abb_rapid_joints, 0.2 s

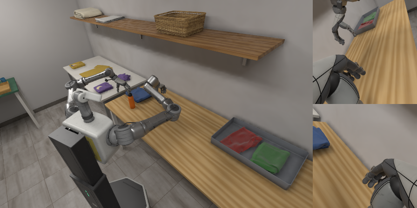R joints 74 42 -55 99 50 -90 67, 745 -111 263, 0 0 -100, 100 -3 0, 75, tips 11 5 134, 24 96 136, 7 97 135, -11 98 131. L joints 74 71 -56 102 115 -67 -29, 642 243 273, 0 0 -100, -26 96 0, 104, tips 9 10 133, 25 -112 135, 6 -113 135, -12 -114 131. Torso joints 692. Base. Camera -416 -812 1131, 68 44 -58, 48 -87 -9
T_ROB_R: MoveAbsJ [73.8,41.7,-54.5,99.2,50.1,-90.1,67.1], vmax, fine, tool0;
T_ROB_R: g_MoveTo 75.0;
T_ROB_R: Set_thumb [11.2,5.3,134.1];
T_ROB_R: Set_index [24.4,96.3,135.6];
T_ROB_R: Set_middle [6.7,96.6,135.5];
T_ROB_R: Set_ring [-11.4,97.9,130.9];
T_ROB_L: MoveAbsJ [74.4,70.9,-55.6,101.7,114.6,-67.5,-28.9], vmax, fine, tool0;
T_ROB_L: g_MoveTo 103.7;
T_ROB_L: Set_thumb [8.7,10.3,132.9];
T_ROB_L: Set_index [25.0,-112.1,134.7];
T_ROB_L: Set_middle [6.3,-112.7,135.2];
T_ROB_L: Set_ring [-11.8,-113.6,131.2];
Set_torso [692.0];
Set_base [0.0,0.0,0.0];

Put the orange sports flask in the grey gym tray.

T_ROB_R: g_MoveTo 74.8;
T_ROB_R: Set_thumb [10.8,5.0,134.0];
T_ROB_R: Set_index [24.4,95.9,135.6];
T_ROB_R: Set_middle [6.7,97.0,135.5];
T_ROB_R: Set_ring [-11.4,97.7,130.9];
T_ROB_L: g_MoveTo 103.5;
T_ROB_L: Set_thumb [8.4,10.0,132.6];
T_ROB_L: Set_index [25.0,-112.3,134.6];
T_ROB_L: Set_middle [6.4,-112.5,135.3];
T_ROB_L: Set_ring [-11.7,-113.4,131.3];
Set_base [-1.9,61.4,0.2];
